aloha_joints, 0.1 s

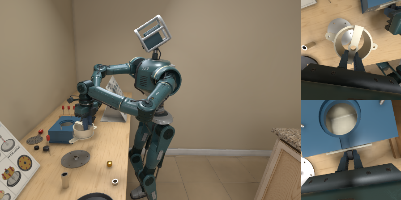R joints 88 -3 -117 75 -110 70 -71, 516 31 41, 38 -15 -91, -37 -93 0, 15. L joints 70 43 -63 92 -104 103 -4, 501 234 163, 0 0 -100, -76 -66 0, 17. Torso joints 486. Base. Camera 583 1051 606, -44 -84 -33, -90 43 8
[1.227, 0.748, -1.108, 1.613, -1.816, 1.799, -0.077, 0.16, 1.537, -0.046, -2.036, 1.316, -1.926, 1.215, -1.241, 0.14, 0.486, 0.000, 0.000, 0.000]

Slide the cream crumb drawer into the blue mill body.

[1.227, 0.747, -1.107, 1.611, -1.816, 1.798, -0.078, 0.00, 1.534, -0.045, -2.033, 1.304, -1.918, 1.215, -1.249, 0.00, 0.486, 0.000, 0.000, 0.000]
